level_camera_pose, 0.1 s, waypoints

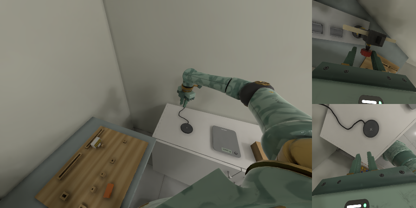R 185 476 529, -1 100 0, 49 1 -87, 20. L -603 512 -45, -21 92 34, 0 -35 94, 44. Base. Camera 1525, 0 67 74, 100 0 0
R546619382499600500549501413020 L349628239479592534500465594044 B500500500

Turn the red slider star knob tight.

R546619382499600500548500412020 L349637241479592534500465594043
